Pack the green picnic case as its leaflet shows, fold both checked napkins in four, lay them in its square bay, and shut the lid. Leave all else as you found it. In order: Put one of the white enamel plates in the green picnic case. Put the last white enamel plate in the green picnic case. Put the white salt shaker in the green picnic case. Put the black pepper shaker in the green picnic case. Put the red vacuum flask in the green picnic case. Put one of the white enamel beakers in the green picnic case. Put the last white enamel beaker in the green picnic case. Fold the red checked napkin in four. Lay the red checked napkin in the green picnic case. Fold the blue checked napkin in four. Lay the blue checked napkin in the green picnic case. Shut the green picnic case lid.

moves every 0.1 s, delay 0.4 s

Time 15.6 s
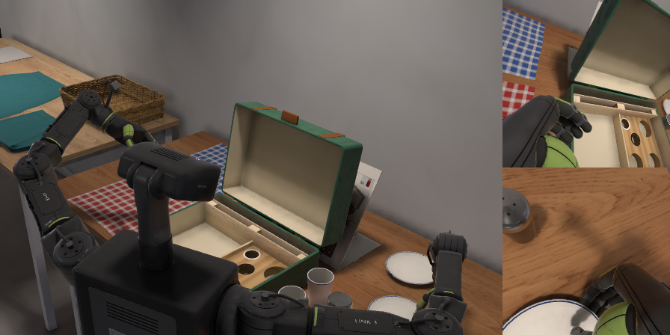C527 R609753532446582517578557474021t515529624i521564626m504565626r488565622l472568609e586701459 L430690630549546426437460433050t515486624i521421626m504420625r488420622l473418609e367682581

R501501499t500504500i500497500r500494500l501495500
R501502499t500504500i500501500m500502501r500495500l501495500
R501502499t500504500l500495500
Rt500504500i500502500
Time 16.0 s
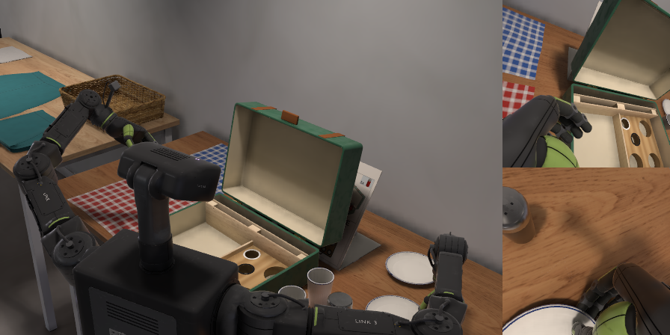C527 R609754532445582517578557474009t515534624i521557625m504558625r487558622l472561609e586702459 L430690630549546426437460433050t515486624i521421626m504420625r488420622l473418609e367682581

Rt500507498i500495499m500502501l500499500
Rt502521490i499487495m500498499
Rt505534481i498481491m500494497
Rt505535479i498480490m500493497r501497498
Rt505534481r501494497
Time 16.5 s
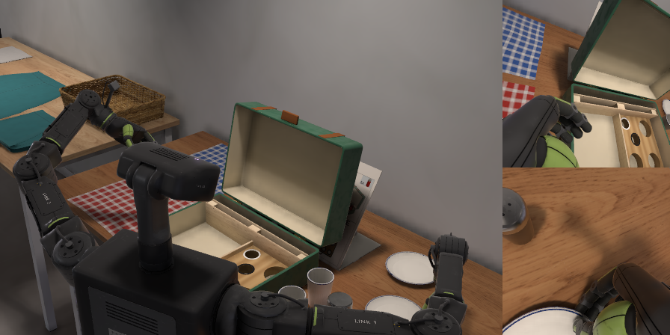C527 R610754532446582517578557474003t515538625i521556626m504556624r487552622l472554609e586702459 L430690630549546426437460433050t515486624i521421626m504420625r488420622l473418609e367682581

R500500499t503533481m501493497r501493497
R500495498i496479490r501493497
R499487499500500499500
R495474501501499497500
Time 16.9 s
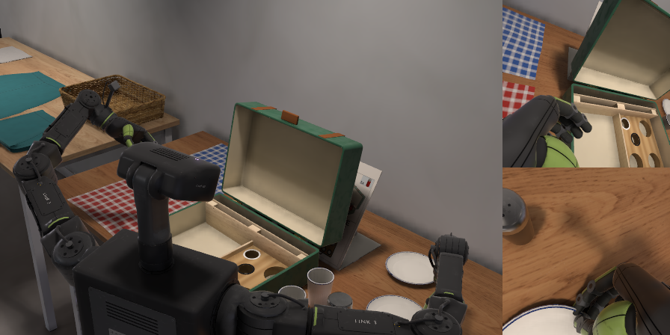C527 R610754532446582517578557474000t517542623i526553625m504555623r487552622l472554609e586702459 L430690630549546426437460433050t515486624i521421626m504420625r488420622l473418609e367682581

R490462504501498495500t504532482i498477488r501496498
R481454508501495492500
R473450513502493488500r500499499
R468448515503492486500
